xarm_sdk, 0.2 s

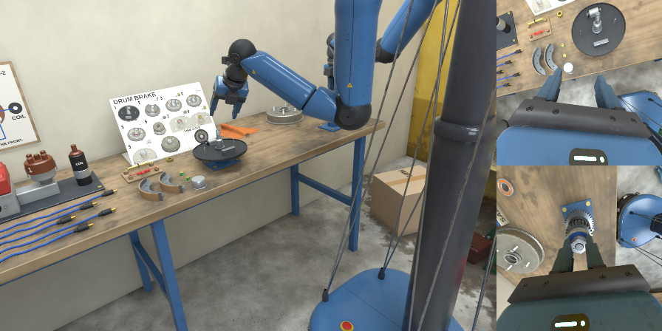R 605 -346 180, 0 1 -100, -100 5 0, 26. L 442 358 276, 57 2 -82, -36 -89 -28, 62. Base. Camera -453 875 569, 75 -50 -43, -58 -81 -8
right.set_servo_cartesian([605.1, -346.4, 179.7, 179.9, 0.3, -92.8])
right.set_gripper_position(236)
left.set_servo_cartesian([442.1, 358.0, 275.7, -161.3, -30.2, -31.8])
left.set_gripper_position(561)
base.move(0.0, 0.0, 0.0)

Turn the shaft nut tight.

right.set_servo_cartesian([605.2, -346.4, 179.3, 179.9, 0.3, -118.8])
right.set_gripper_position(0)
left.set_servo_cartesian([442.2, 358.0, 275.7, -161.3, -30.2, -31.8])
